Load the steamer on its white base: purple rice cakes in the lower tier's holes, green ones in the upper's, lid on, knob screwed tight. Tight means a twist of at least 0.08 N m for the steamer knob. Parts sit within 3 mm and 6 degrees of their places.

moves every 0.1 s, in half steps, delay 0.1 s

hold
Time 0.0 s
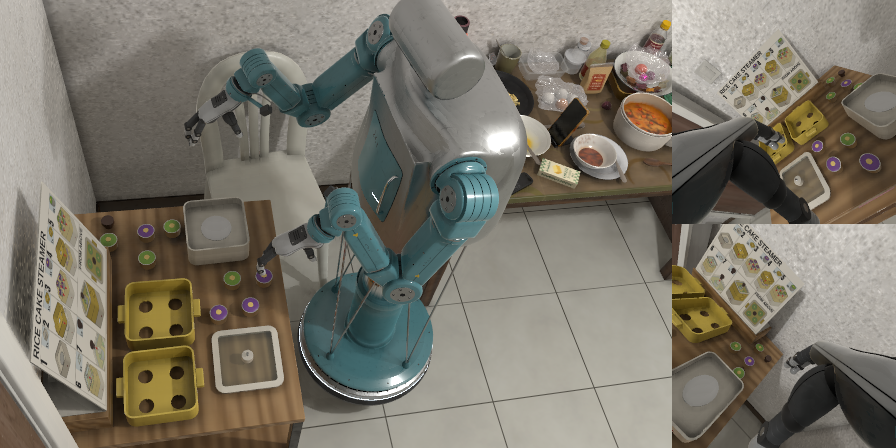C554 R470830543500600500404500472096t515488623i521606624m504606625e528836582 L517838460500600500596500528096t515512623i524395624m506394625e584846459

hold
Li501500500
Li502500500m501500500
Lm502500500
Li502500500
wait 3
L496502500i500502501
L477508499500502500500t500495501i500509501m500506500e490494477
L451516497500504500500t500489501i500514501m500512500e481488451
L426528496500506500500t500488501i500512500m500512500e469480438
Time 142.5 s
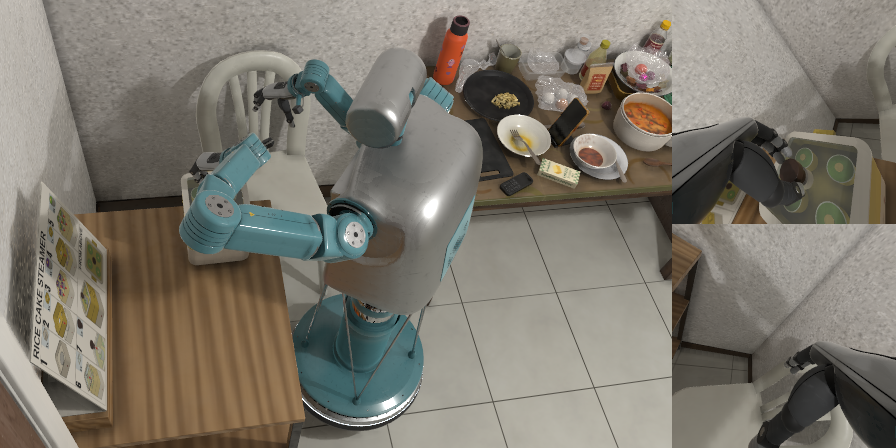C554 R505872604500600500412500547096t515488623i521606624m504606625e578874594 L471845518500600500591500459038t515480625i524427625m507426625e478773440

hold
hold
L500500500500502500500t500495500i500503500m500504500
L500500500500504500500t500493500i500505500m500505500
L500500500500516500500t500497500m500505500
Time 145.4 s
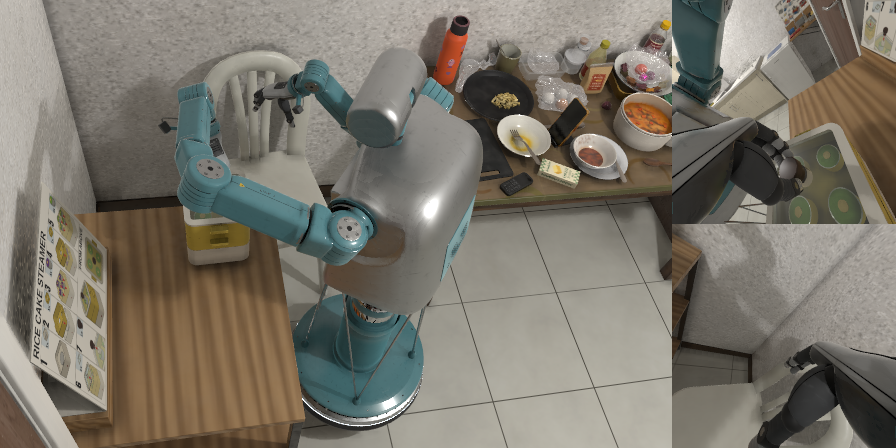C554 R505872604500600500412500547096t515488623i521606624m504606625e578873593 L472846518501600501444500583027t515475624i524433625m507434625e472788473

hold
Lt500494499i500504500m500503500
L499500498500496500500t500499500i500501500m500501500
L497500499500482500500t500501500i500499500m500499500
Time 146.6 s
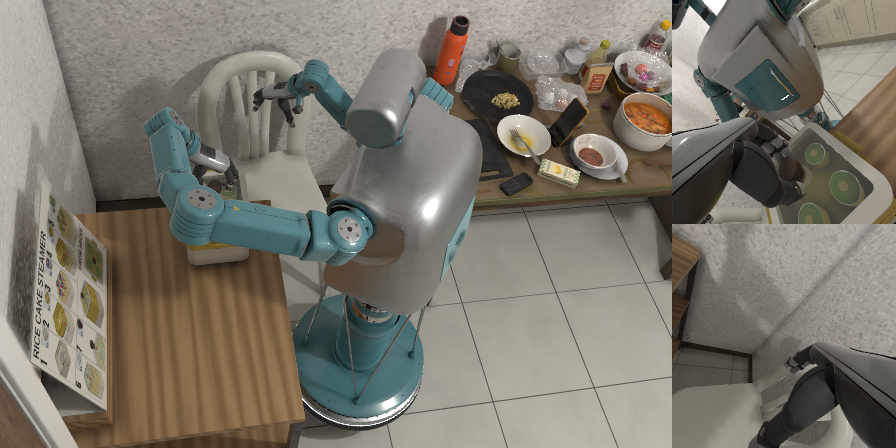C554 R505872604500600500412500547096t515488623i521606624m504606625e578874593 L471846518500600500405500468037t515480624i524427625m507427625e471787449

L499500498500388500500
L500500500502388499500
L500500500502390499500
L500498500503402501500
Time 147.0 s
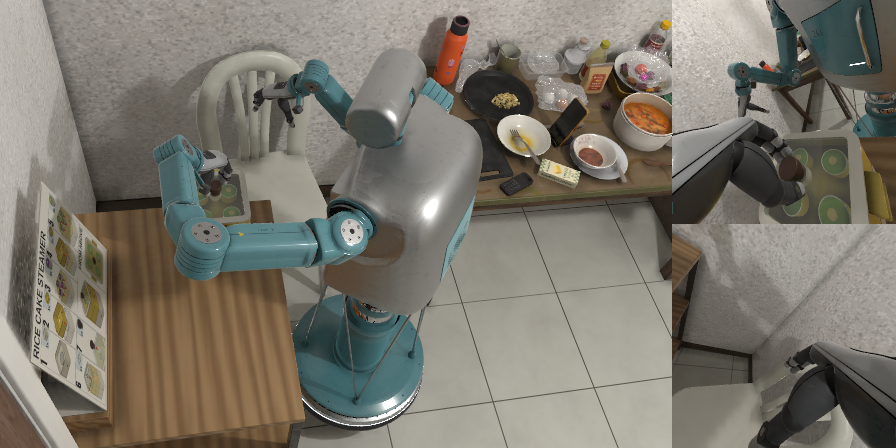C554 R505872604500600500412500547096t515488623i521606624m504606625e578874593 L471846518500600499460499408038t515480625i524427625m507427625e477785430

L501498502501414502500e534448471
L501498502500422500500
L502498499502430499500
L502500499502436499500e518460508
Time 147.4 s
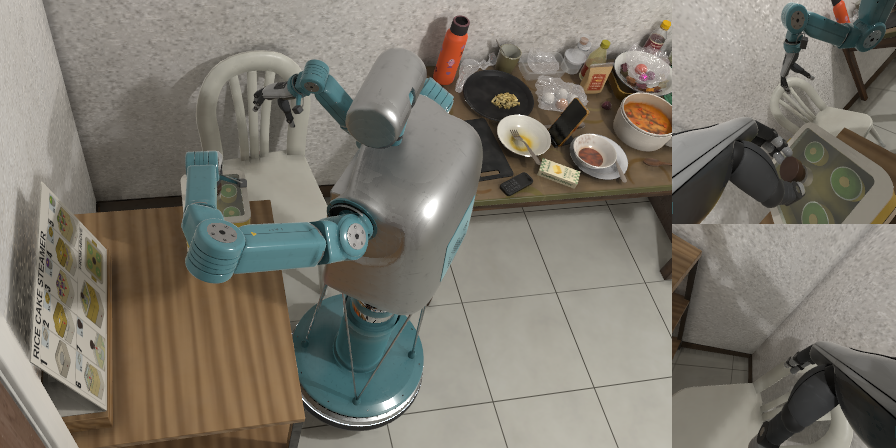C554 R505872604500600500412500547096t515488623i521606624m504606625e578874593 L471846518500600500517500401038t515480625i524427625m507427625e483773427

L502500499499438498500e502490506
L500500500499430498500e487516510
L498500501500418500500e474528521
L496500502501406502500e470516549
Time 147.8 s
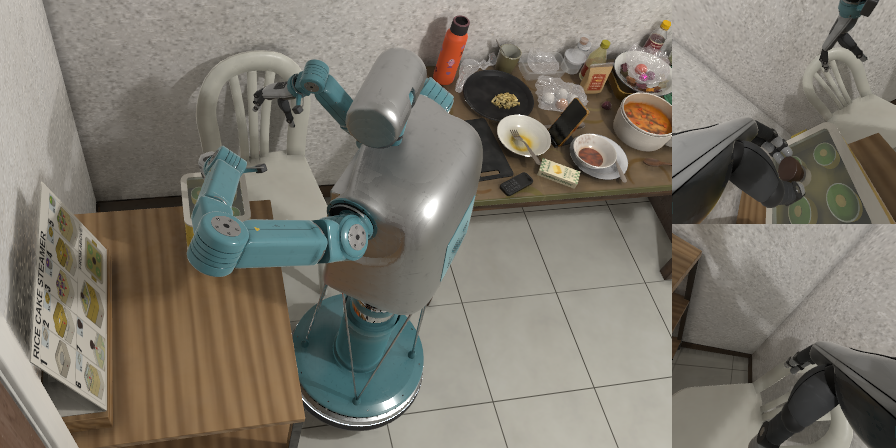C554 R505872604500600500412500547096t515488623i521606624m504606625e578874593 L471846518501600499564499423038t515480625i524427625m507427625e481775429

L497500503501396502500
L499498503501396502500
L501498502498414501500e498464596
L500500500498438501500
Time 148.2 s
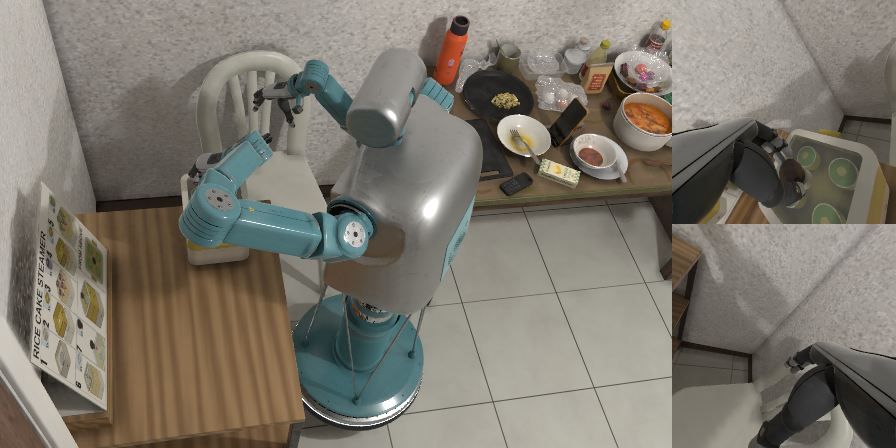C554 R505872604500600500412500547096t515488623i521606624m504606625e578874593 L471846518500600500599500483038t515480625i524427625m507427625e478770448

L500500500500466500500
hold
hold
hold
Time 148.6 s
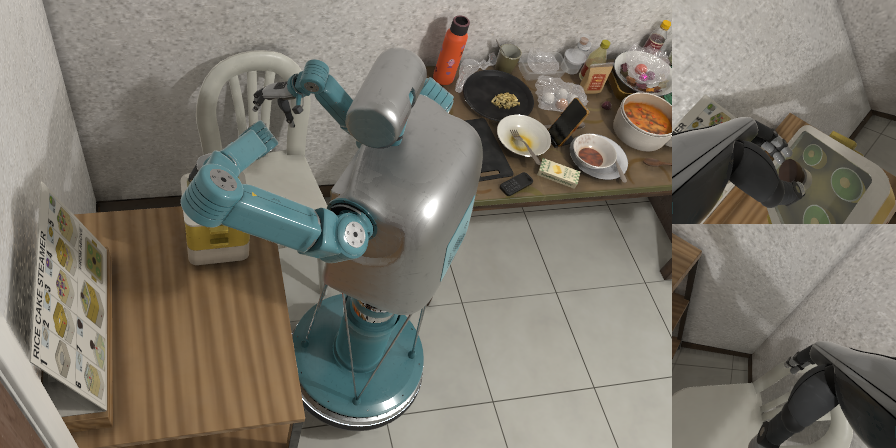C554 R505872604500600500412500547096t515488623i521606624m504606625e578874593 L471846518500600501600500498038t515480625i524427625m507427625e478769452

Lt500496500i500504500m500504500
L500500500500504500500t500494500i500505500m500505500
L500500500500518500500i500505500m500505500
L499500498500536500500t499500500i500505500m500505500
L497502499500568500500t499501500i500505500m500505500e503518428
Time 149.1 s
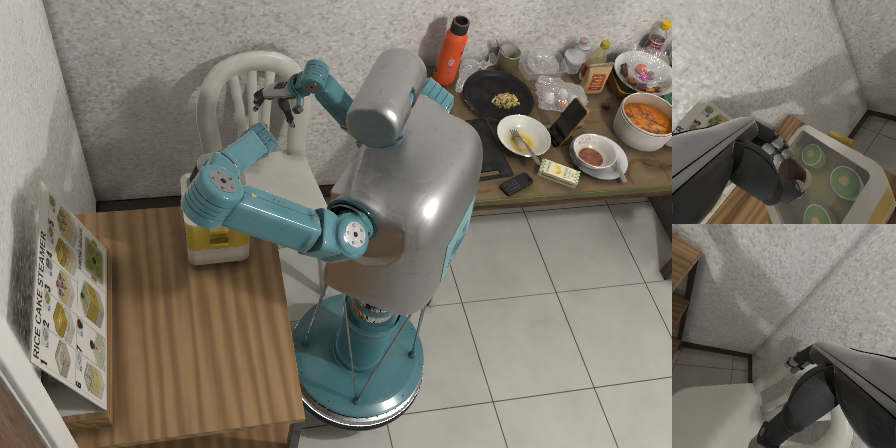C554 R505872604500600500412500547096t515488623i521606624m504606625e578874593 L471846518500600500599500489030t516477625i524432625m507432625e478770448

L497502499500594500500i500505500m500501500
L500500500500602500500i500506500
L502502499500598500500t500494499i499501499m500502499
L502502499502592499500t500490498i499503499m500505499e513532441
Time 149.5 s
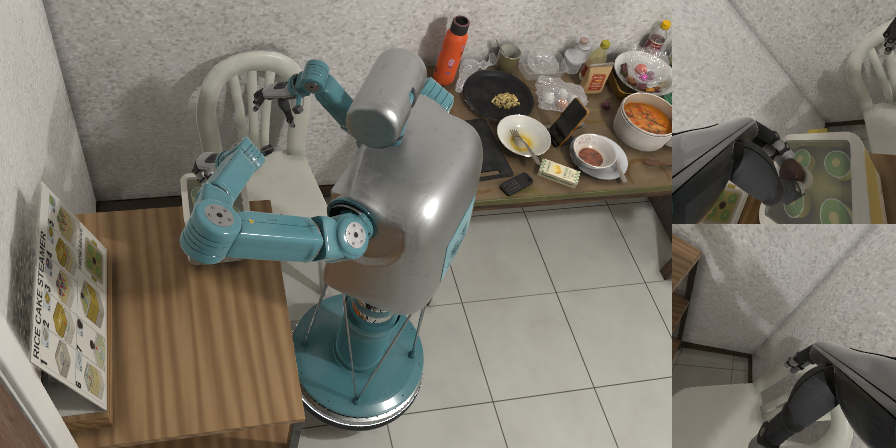C554 R505872604500600500412500547096t515488623i521606624m504606625e578874593 L471846518500600500578500437029t515479625i525435626m507433626e479776433

L499502498502584499500t501486497i498505498m499506498
L498500501502578499500e496544474
L498500501502580499500t500489498e484566487
L498500501502582499500m500505498e478576498
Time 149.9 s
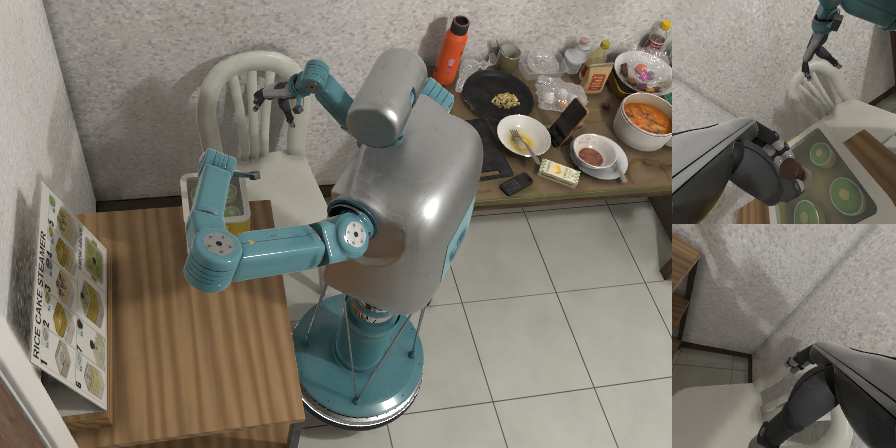C554 R505872604500600500412500547096t515488623i521606624m504606625e578874593 L471846518500600500526500403027t516476624i524435626m506434625e480783424

Re500502500 L500500500500586500500e473570520
L500500500499596498500
L500500500499606498500
L502500499502612499500
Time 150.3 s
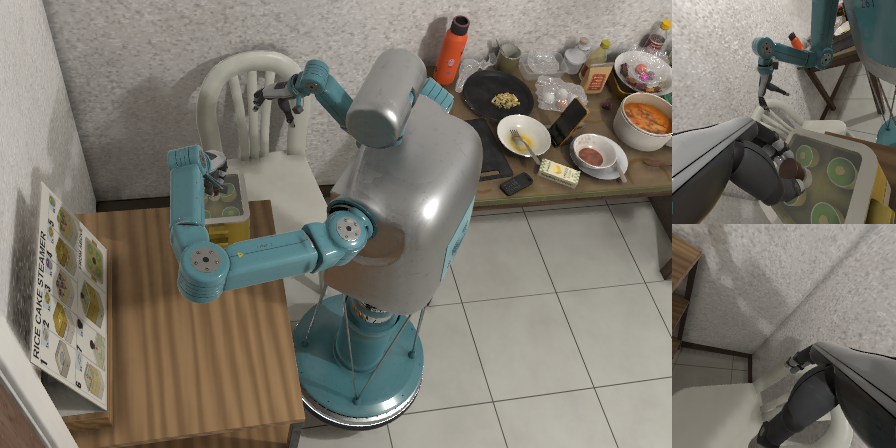C554 R505871604500600500412500547096t515488623i521606624m504606625e578874593 L471846518500600500453499412027t516476625i524434626m506434625e473798431

L502500499500614500500
L502500499499614498500e477508602
L503500501499614498500e485496606
L502500499498614501500e493488604
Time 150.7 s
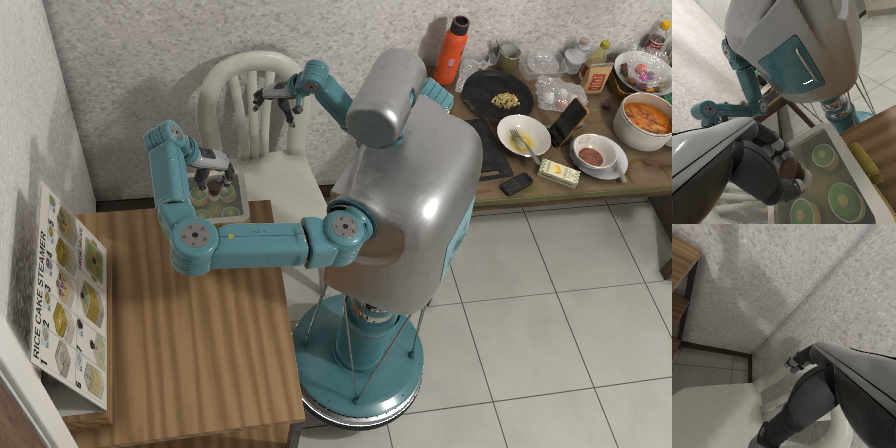C554 R505872604500600500412500547096t515488623i521606624m504606625e578874593 L471846518500600501406500465027t516476625i524434626m506434625e469800446

L502500499499614503500e500486595
L502500499498612501500t499489497e509464585
L500500500498608501500e518438575
L500500500498590501500e520438554
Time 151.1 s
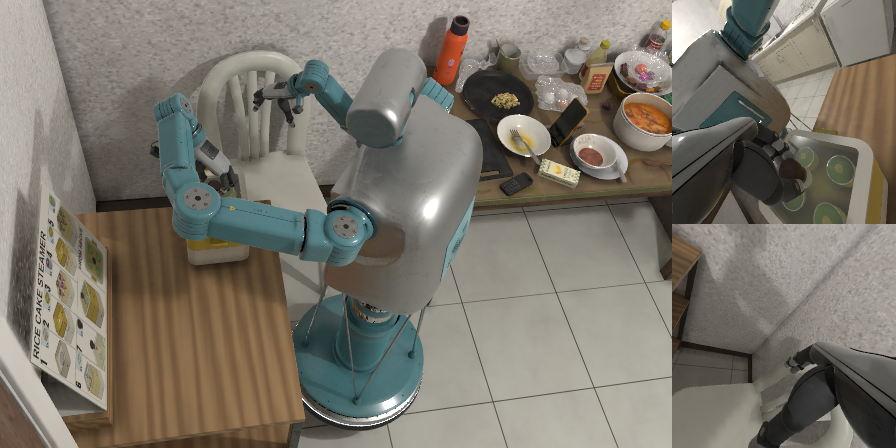C554 R505872604500600500412500547096t515488623i521606624m504606625e578874593 L471846517500600501416500555027t516476624i524435626m506434625e470793469

L502500499498566501500e515460533
L499500498498536501500
hold
hold
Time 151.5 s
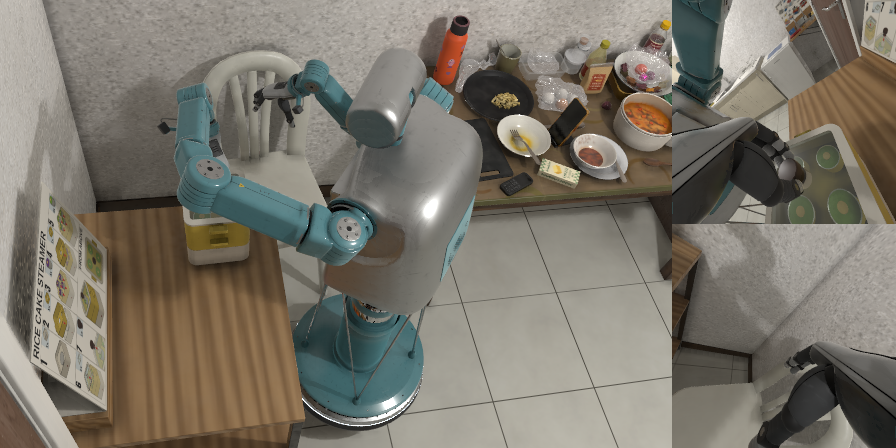C554 R505872604500600500412500547096t515488623i521606624m504606625e577874593 L471846517501600500445500583027t515476624i523435625m506434625e472788473

hold
Lt500494499i500503499m500503499
L500500500500496500500t501500500i500501500m500501500
L500500500500484500500t500501500i500499500m500499500
L500500500500464500500t500501500i500498500m500498500
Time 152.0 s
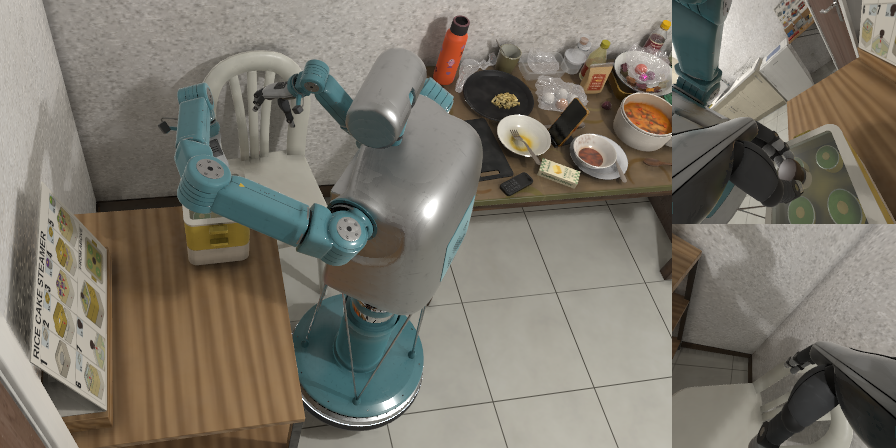C554 R505872604500600500412500547096t515488623i521606624m504606625e577874593 L471846517500600500444500583028t515477624i524435625m506434625e472788473

L499500503500432500500t500502500i500497500m500497500e495502472
L499500503500404500500t500503500i500497500m500497500
L498500501500392500500t500504500i500496500m500496500e492500434
L499500498500388500500t500501500
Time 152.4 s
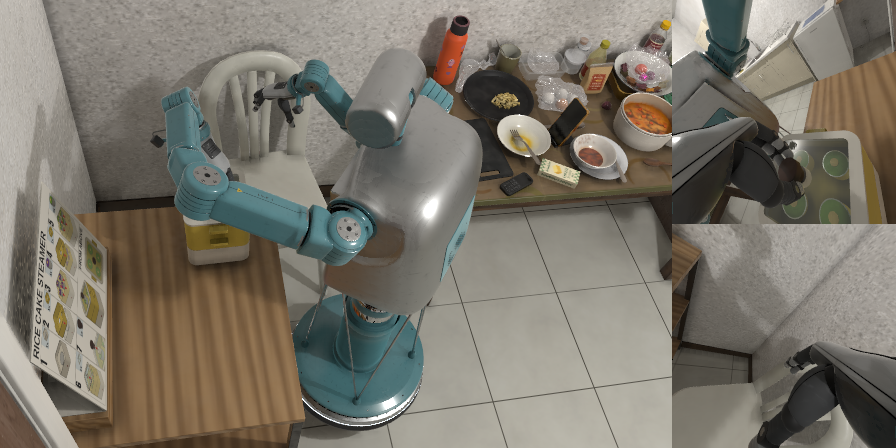C554 R505872604500600500412500547096t515488623i521606624m504606625e577874593 L471846518500600500408500539034t514480624i524431626m506431625e470789464

L500498500500388500500i500496500m500497500e503496408
L498500501502388499500
L498500501502388499500
L500500500500388500500
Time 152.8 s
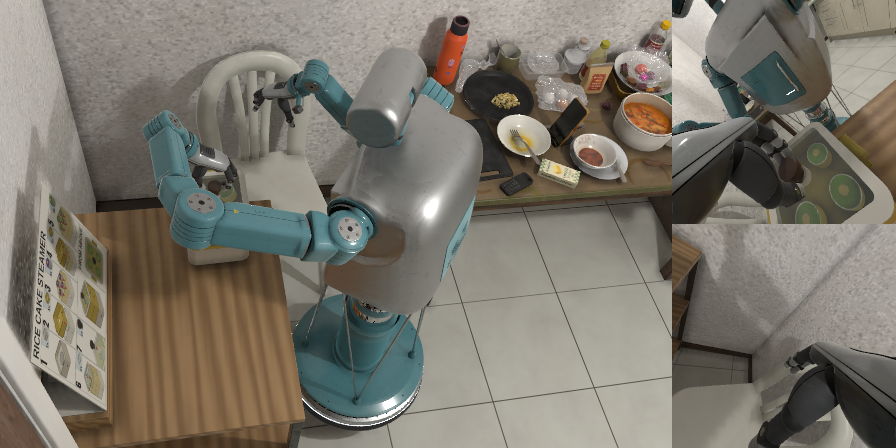C554 R505871604500600500412500547096t515488623i521606624m504606625e578873593 L471846518500600500405500468038t514481624i524427626m506427625e471788449

L500498500500388500500t501499500
L500500500503392501500e537474420
L501500502503404501500
L501498502502416499500
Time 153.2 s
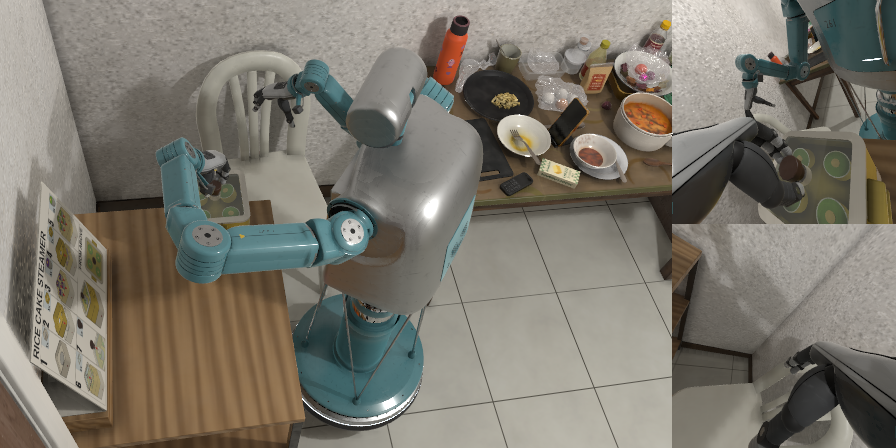C554 R505872604500600500412500547096t515488623i521606624m504606625e578874593 L471846518500600499459499409038t515480624i524427626m506427625e477785430

L501498502500422500500e532436493
L502500499500430500500
L502500499500436500500e519456510
L502500499500438500500e503492501
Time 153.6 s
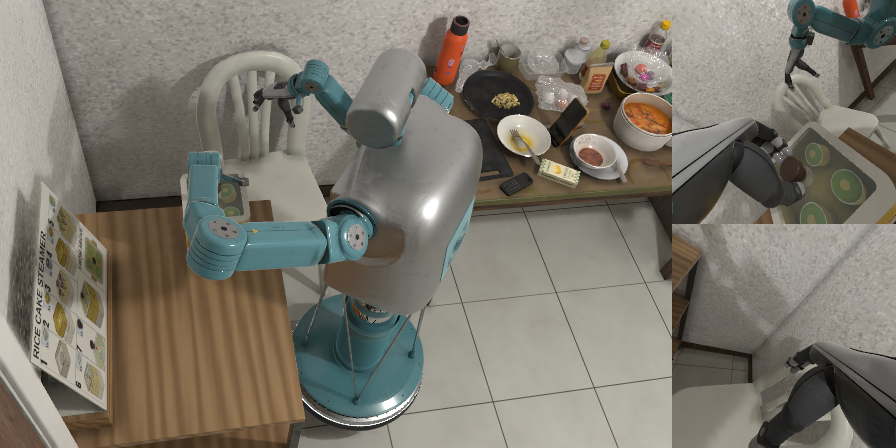C554 R505872604500600500412500547096t515488623i521606624m504606625e578874593 L471846518500600500522500402038t515480624i524427626m506427625e484771428

L501500502500432500500e488514507
L499500503500420500500e476526521
L497498503501414502500e473516539
L496498502503422501500
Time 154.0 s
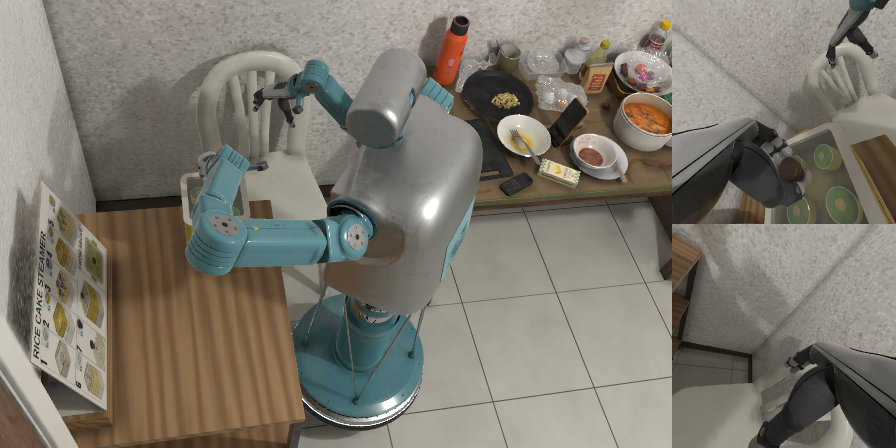C554 R505872604500600500412500547096t515488623i521606624m504606625e578874593 L471846518500600499569499427038t515480624i524427626m506427625e480775432

L499498503503438501500
L501500502500466500500
L500500500500488500500
hold
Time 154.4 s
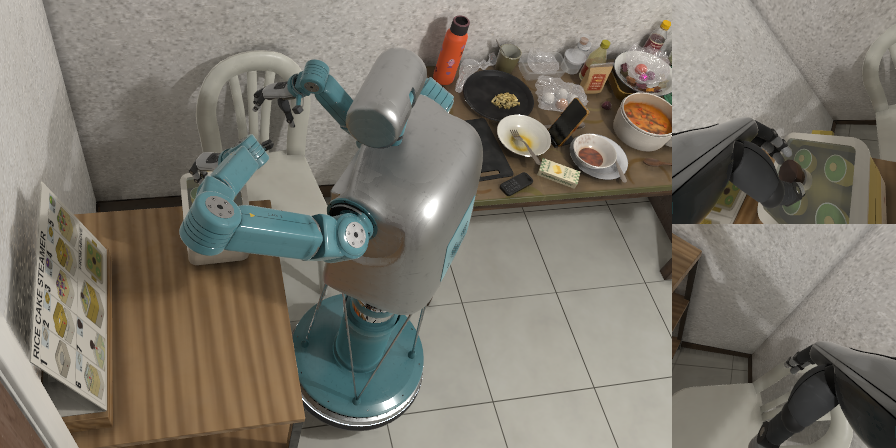C554 R505872604500600500412500547096t515488623i521606624m504606625e578874593 L471846519500600501590500456038t515480624i524427626m506427625e479773439

hold
Li500504500m500503500
L501502502497506499500i500506500m500505500
L500502500499518498500i500506500m500505500
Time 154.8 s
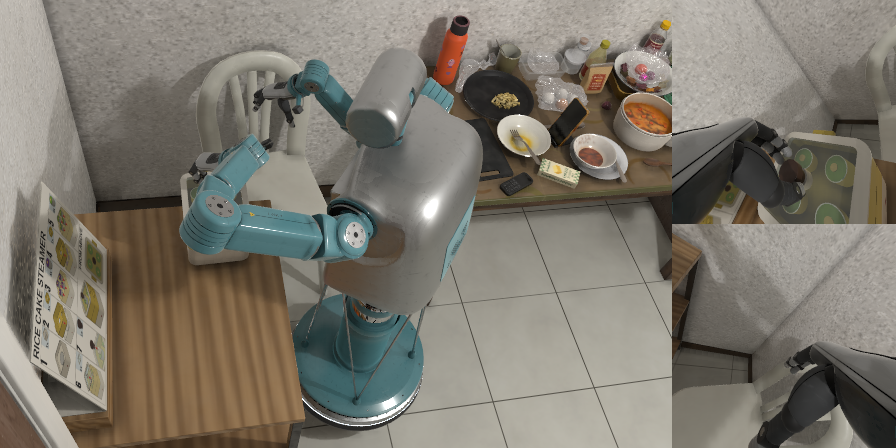C554 R505872604500600500412500547096t515488623i521606624m504606625e578874593 L471846518500600501590501457038t515480624i524427626m506428625e479773440

L500502500500534500500i500506500m500505500
L500500500500560500500i500506500m500505500
L500500500500582500500i500506500m500505500e506546431
L499500498502586499500i500506500m500506500
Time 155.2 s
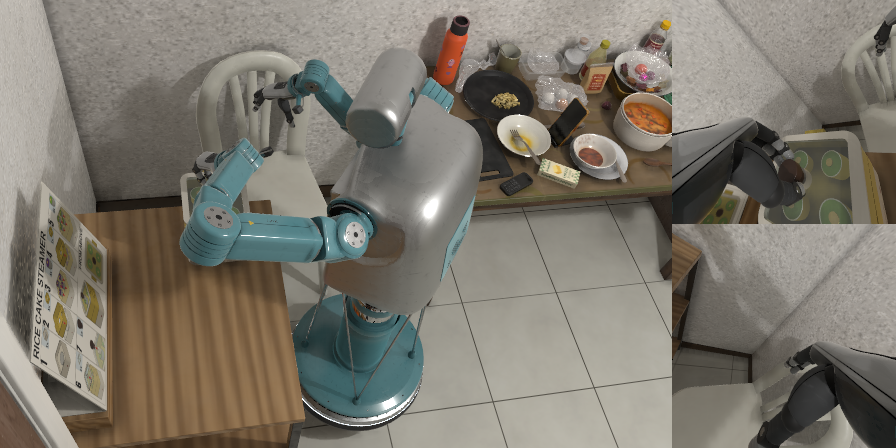C554 R505872604500600500412500547096t515488623i521606624m504606625e578874593 L471846519500600500576500435030t516480624i524435626m506434626e479776433

L501500497502582499500t500496499i500502499m500501499
L502500499500580500500t500491499i499503499m500501499e497538477
L500500500500578500500t500487498i499505498m500503498e487558488
L499500498502578499500t500489498e481564501
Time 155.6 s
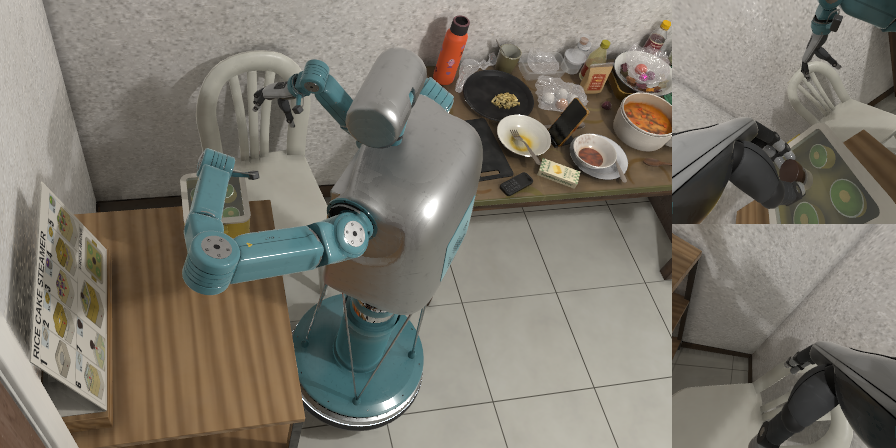C554 R505872604500600500412500547096t515488623i521606624m504606625e578874593 L471846518500600499518499402028t516479624i524436626m506436625e479788423

L499500498500586500500t500488498i499508498m500506498
L499500498501594502500
L500500500500598500500
L502500499500598500500
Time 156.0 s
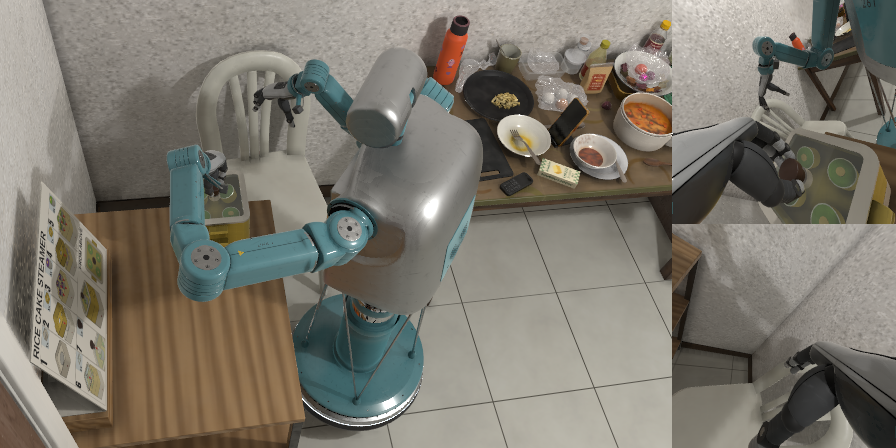C554 R505872604500600500412500547096t515488623i521606624m504606625e578874593 L471846518500600500463500407027t516478624i525436626m506436625e475795427

L502500499500598500500e474508580
L499500498500598500500
L499502498499598503500
L499502498499596503500e489498584
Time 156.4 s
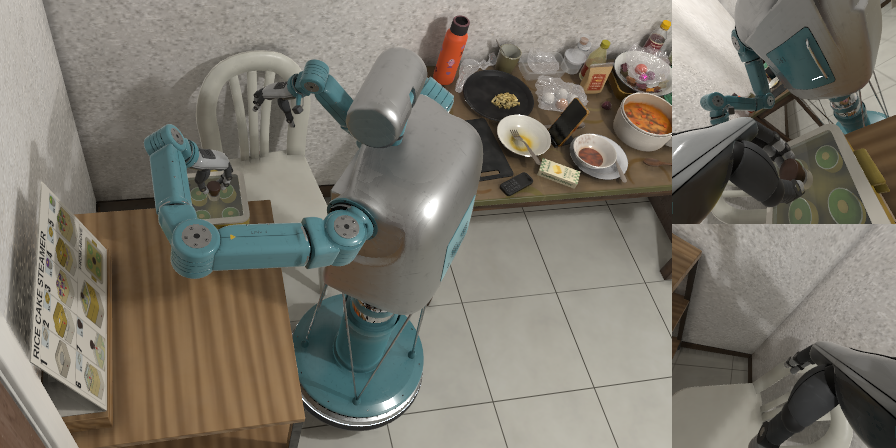C554 R505871604500600500412500547096t515488623i521606624m504606625e578873593 L471846518501600501411501454026t516478624i525436626m506436626e470798443

L499500498498582501500e495488573
L500500500498564501500
L500500500499536503500
hold
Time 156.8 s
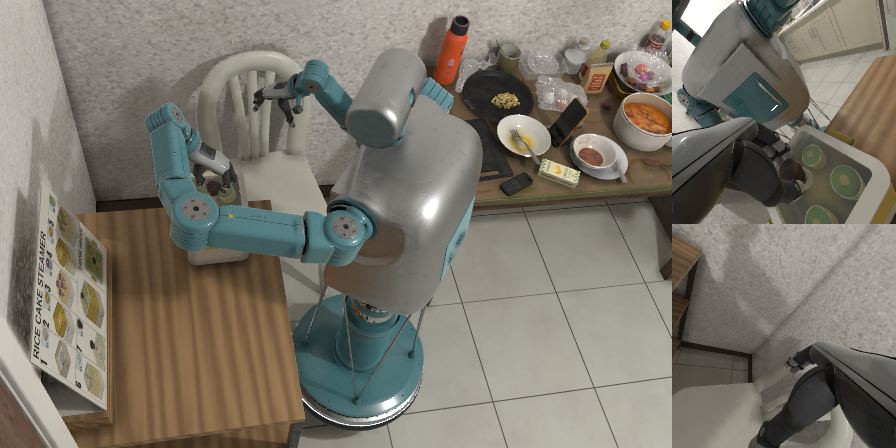C554 R505872604500600500412500547096t515488623i521606624m504606625e577874593 L471846518501600501401501512026t516478624i525436626m506436626e468798458

hold
L497500499498516501500
L499500498498532501500e502494525
L500500500498542501500
